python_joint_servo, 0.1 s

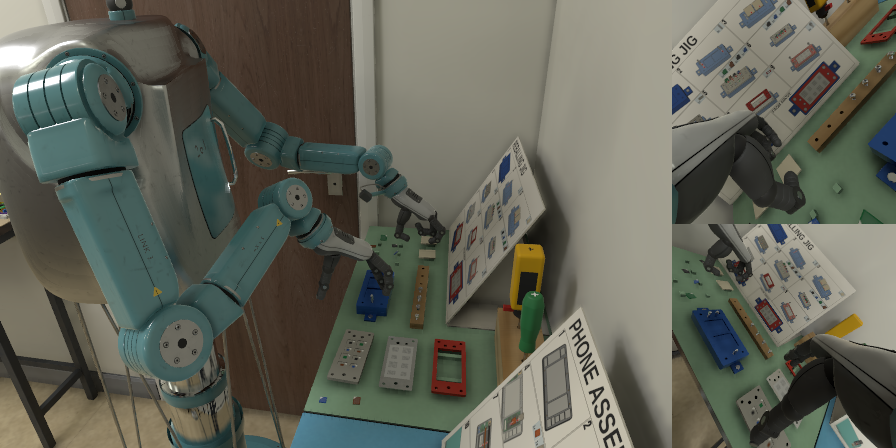R joints 13 21 -49 124 -6 -89 48, 357 -81 118, 0 0 -100, 100 8 0, 96, tips 15 -12 123, 21 106 124, 4 106 125. L joints 28 25 -34 79 34 -51 2, 532 192 51, 2 -2 -100, -92 39 -3, 28, tips 16 -18 106, 16 -77 108, 6 -44 74. Torso joints 459. Base. Camera 328 -820 624, 1 89 -45, 100 -4 -6
right.servo_j([0.223, 0.358, -0.860, 2.158, -0.101, -1.557, 0.834])
right.gripper.move(0.096)
right.move_thumb(0.015, -0.012, 0.123)
right.move_index(0.021, 0.106, 0.124)
right.move_middle(0.004, 0.106, 0.125)
left.servo_j([0.496, 0.435, -0.596, 1.376, 0.588, -0.892, 0.032])
left.gripper.move(0.028)
left.move_thumb(0.016, -0.018, 0.106)
left.move_index(0.016, -0.077, 0.108)
left.move_middle(0.006, -0.044, 0.074)
torso.move(0.459)
base.move(0.000, 0.000, 0.000)

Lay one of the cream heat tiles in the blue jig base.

left.servo_j([0.515, 0.373, -0.551, 1.295, 0.420, -0.900, 0.199])
left.move_index(0.016, -0.076, 0.107)
left.move_middle(0.006, -0.044, 0.073)
